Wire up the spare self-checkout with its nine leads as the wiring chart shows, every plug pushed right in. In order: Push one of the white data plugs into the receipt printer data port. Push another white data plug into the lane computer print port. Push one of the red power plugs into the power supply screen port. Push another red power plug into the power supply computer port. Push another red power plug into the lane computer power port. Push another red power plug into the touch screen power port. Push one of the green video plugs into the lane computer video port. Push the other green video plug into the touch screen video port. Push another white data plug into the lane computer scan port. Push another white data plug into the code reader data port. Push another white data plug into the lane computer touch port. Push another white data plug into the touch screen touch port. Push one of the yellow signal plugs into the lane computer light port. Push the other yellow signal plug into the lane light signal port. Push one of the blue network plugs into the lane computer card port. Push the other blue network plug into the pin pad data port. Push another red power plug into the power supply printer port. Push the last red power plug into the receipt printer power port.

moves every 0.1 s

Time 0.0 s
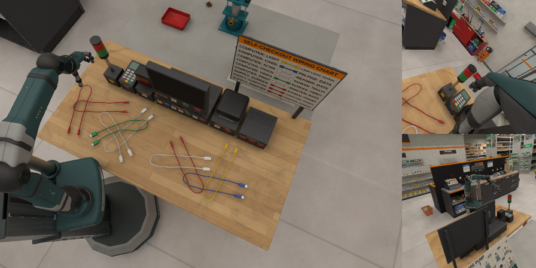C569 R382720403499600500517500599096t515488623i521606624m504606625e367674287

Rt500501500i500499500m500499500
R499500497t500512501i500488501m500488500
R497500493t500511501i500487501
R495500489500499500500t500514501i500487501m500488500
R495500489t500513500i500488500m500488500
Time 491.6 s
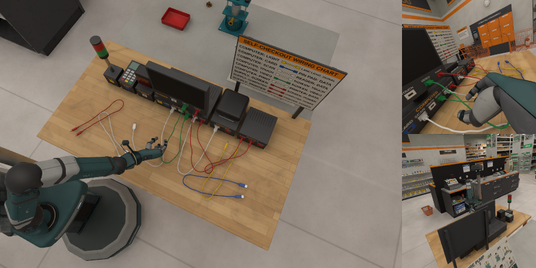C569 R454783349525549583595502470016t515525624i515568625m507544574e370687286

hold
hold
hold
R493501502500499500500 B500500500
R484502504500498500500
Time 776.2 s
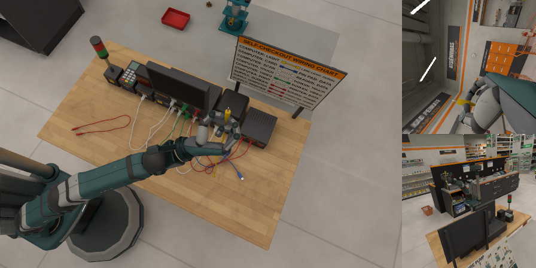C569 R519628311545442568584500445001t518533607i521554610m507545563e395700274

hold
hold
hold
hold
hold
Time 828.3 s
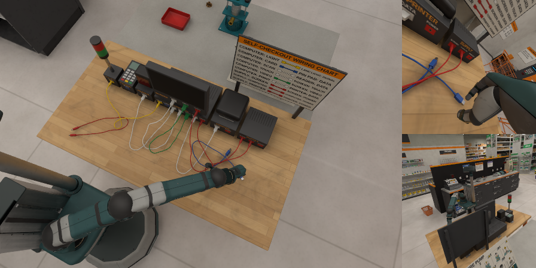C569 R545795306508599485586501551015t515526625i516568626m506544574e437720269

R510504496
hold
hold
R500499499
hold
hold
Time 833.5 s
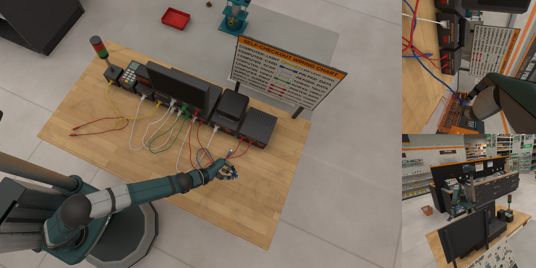C569 R535759303581553474540481590003t517533624i516558626m506545562e412690263

R489467493490496484500
R490461493490496484500
R490456494490497484500
R490451494490498485500t499509498
R491447494491498487500
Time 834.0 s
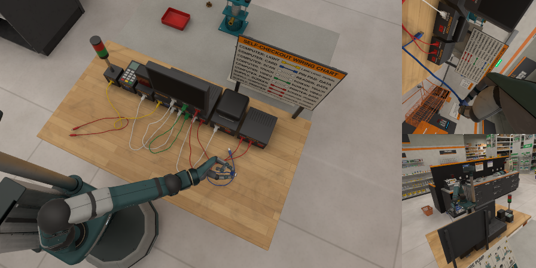C569 R530736300593523473530488595003t517533624i516558626m506545562e402683259

R493445494493499489500
R494445495495500491500
R495444496496500493500
R496444496496500494500
R496443497497500495500
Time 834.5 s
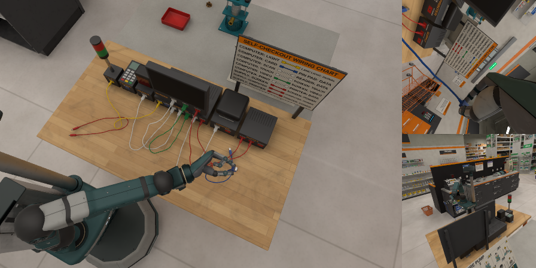C569 R528707298596508472528493596003t516533625i516558626m506545562e391678255

R497444497498500496500t500510497i502490497
R497443497498500496500
R496443497498500496500
R496444497498500496500t500512496i502488496
R496444498497500496500t501514496i502486495
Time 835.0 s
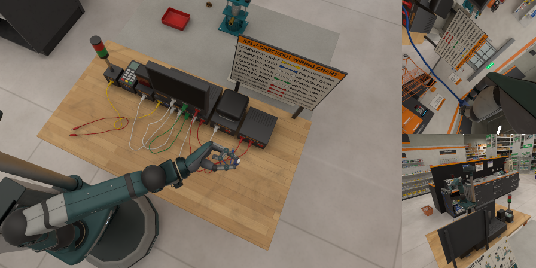C569 R526677297596500472528494596003t515534624i516559626m506545562e385676253

R497444498497500496500t501515495i502484494
R497443498498500496500t501517494i502482493
R496443497498500495500t501519493i503480492
R496443497497500495500
R496444497497500496500
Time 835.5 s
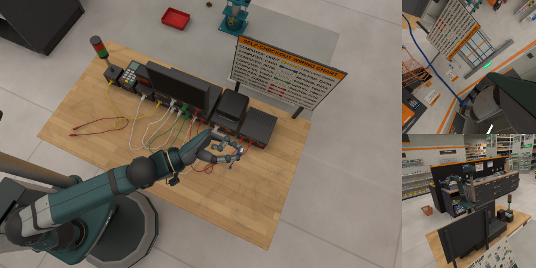C569 R524647296596492472528497596002t515534624i516558626m506545562e386677253

R497445498498500496500
R497447498498500496500
R497460498498500496500
R498480499
R499494499500500499500
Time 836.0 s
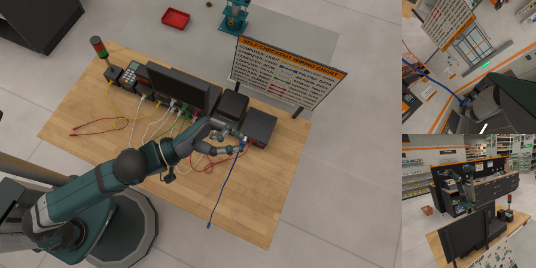C569 R523628295595486471529499596002t515534624i516558626m507545562e394679256

R500500500t502513496i503486495
Rt501508498i501490497
hold
Ri501490497
Rt501509497
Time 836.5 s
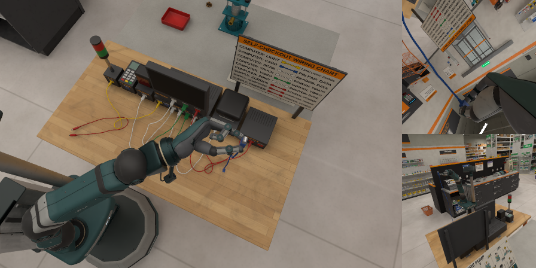C569 R523628295595486471529498596003t515533625i516559626m507545562e394679256

hold
hold
R500491499
R499484499499500499500
R499487499
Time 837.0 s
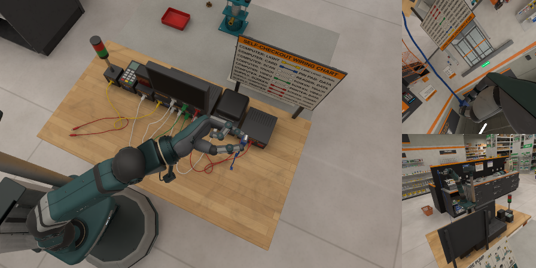C569 R523624295595485471529499596003t515533624i516558626m507545562e397680257

Rt501511497i502488496
Rt501509498i502490497
hold
hold
Rt501510497
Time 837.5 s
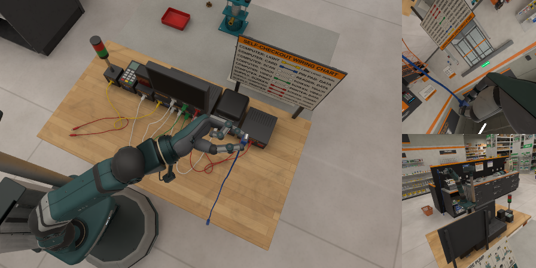C569 R522624295595485471529499596003t515533625i516558626m506545562e397681257

hold
hold
hold
hold
hold
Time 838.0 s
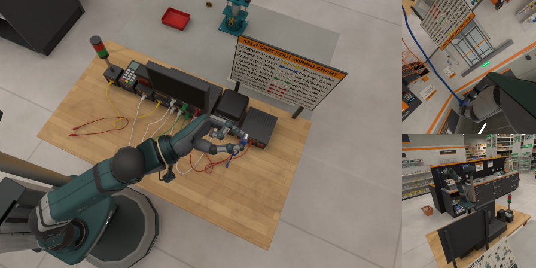C569 R522624295595485471529499596003t515534624i516559626m506545562e397681257

hold
hold
hold
hold
hold
